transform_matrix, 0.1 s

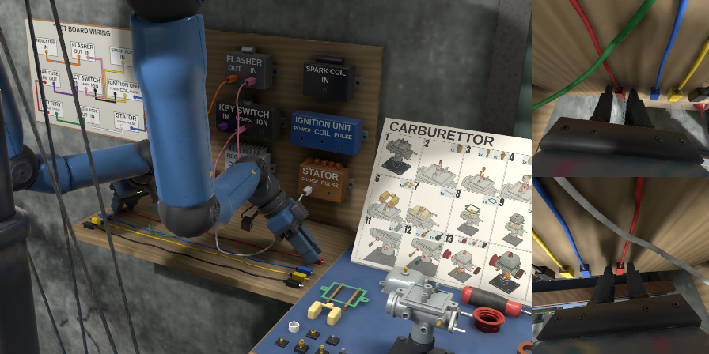R 491 -279 20, 18 -61 -77, 96 28 0, 25. L 490 240 18, 24 60 -76, -93 37 0, 28. Base. Camera -676 -776 677, 83 44 -36, 47 -88 2
right matrix: -0.213 0.961 0.178 0.491 0.739 0.277 -0.613 -0.279 -0.639 0.001 -0.769 0.020; gripper: 0.025
left matrix: -0.277 -0.931 0.238 0.490 -0.710 0.365 0.602 0.240 -0.647 -0.002 -0.762 0.018; gripper: 0.028
base: 0.000 0.000 0.000

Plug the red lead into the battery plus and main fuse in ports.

right matrix: -0.213 0.961 0.179 0.491 0.740 0.278 -0.613 -0.279 -0.638 0.002 -0.770 0.020; gripper: 0.000
left matrix: -0.278 -0.931 0.238 0.489 -0.710 0.366 0.601 0.240 -0.647 -0.002 -0.763 0.019; gripper: 0.000
